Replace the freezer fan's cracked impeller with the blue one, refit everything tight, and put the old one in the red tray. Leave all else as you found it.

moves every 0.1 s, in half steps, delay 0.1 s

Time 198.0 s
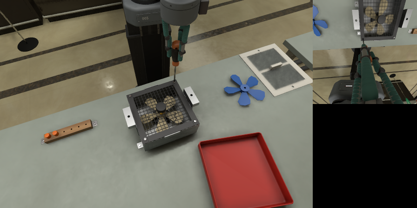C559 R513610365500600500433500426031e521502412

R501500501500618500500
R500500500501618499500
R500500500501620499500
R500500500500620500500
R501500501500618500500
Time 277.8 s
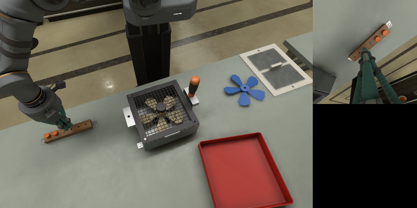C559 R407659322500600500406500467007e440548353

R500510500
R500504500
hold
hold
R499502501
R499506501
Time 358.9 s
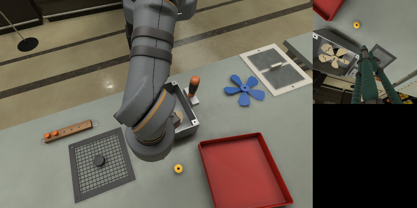C559 R493637282500600502511502401021e501548338

R498604473
R500610489e500576486
R501600496e503572491
R500584500
R500564500
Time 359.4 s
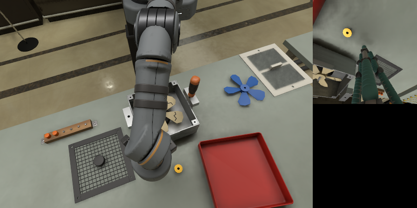C559 R493662279500600501510500400021e499567333

R500546500
R500528500
R500516500
R500508500
hold
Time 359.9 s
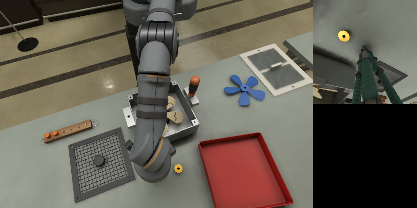C559 R493670279500600500510500400021e499572332

hold
R500500500500500500514
hold
hold
hold
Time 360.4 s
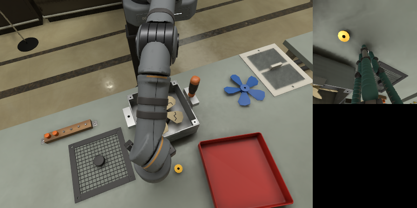C559 R493670279500600500510500400033e499572332

hold
hold
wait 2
R500488500500500500514
R500470500
R500438500
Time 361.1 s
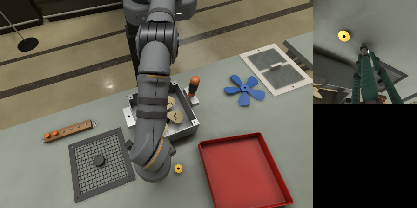C559 R493668279500600500510500400037e499570333

R501412501
R500392503
R500388508e505430518
R503398528503496500500
R507418556503492500500
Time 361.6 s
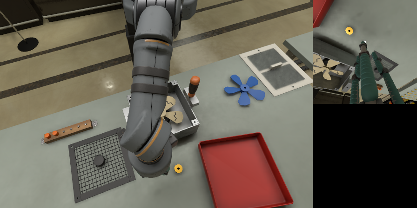C559 R493643280500600499510499401049e501550338

R512448586501490501500
R512474609501488501500
R514492621503486500500
R513498623503486500500
R513502623503486500500e523454586
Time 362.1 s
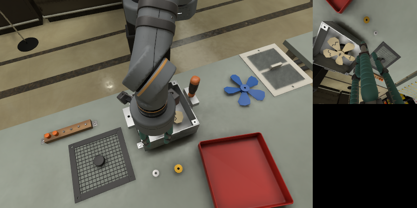C559 R496633306500600499521499402049e508530359

R513508620503486500500
R512522606504488501500
R509536583504490501500
R505542549503494500500
R502536524
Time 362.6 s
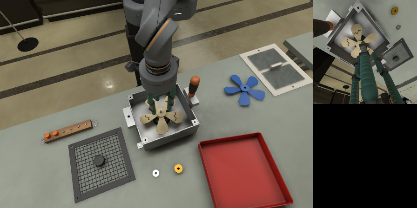C559 R499638332500600500531500405049e511524374

R500520508
R500506503
hold
hold
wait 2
R500508500
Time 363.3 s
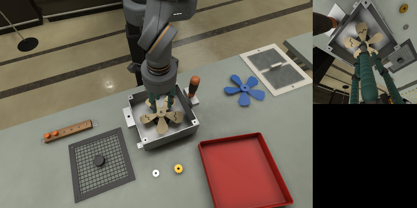C559 R499642334500600500531500405049e510526373

R501518499
R501528499
R501536499499498501500
R500540500
R501538501
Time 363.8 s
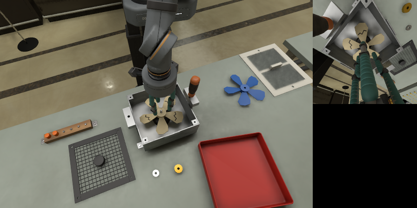C559 R499649334500600500532500405049e510530370

R500532500
R500526500
R500518500500500500500
R500510500
hold
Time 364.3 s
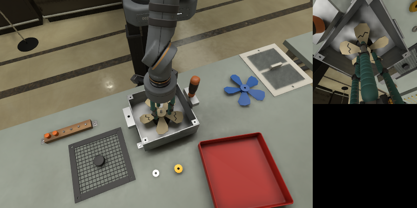C559 R499656334500600500532500405049e509534367

hold
hold
R500502500500500500478
hold
hold
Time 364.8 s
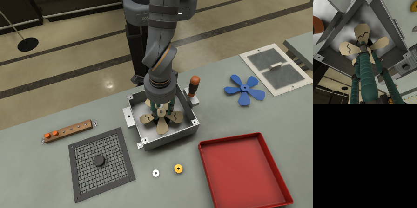C559 R499656334500600500532500405047e509534367

hold
hold
hold
hold
hold
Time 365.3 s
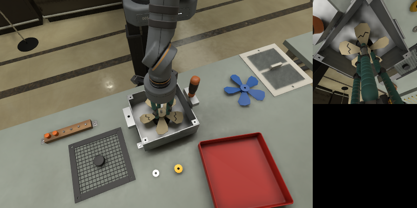C559 R499656334500600500532500405037e509534367

hold
hold
R500496500
R500488500
R500478500
R500468500
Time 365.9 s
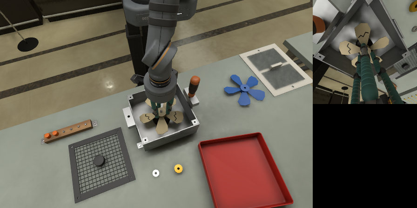C559 R499654334500600500532500405036e509533368

R500460500
R500452500e508476524
R500432500
R500410500
R500392500
